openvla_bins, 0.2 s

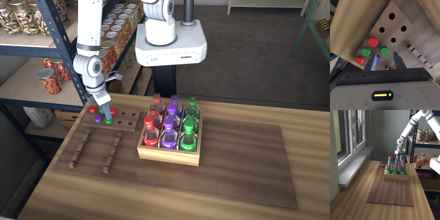R -233 8 860, 6 68 73, 57 58 -59, 48. Camera 702, -5 -68 -73

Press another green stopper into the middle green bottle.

128 130 130 128 128 128 112
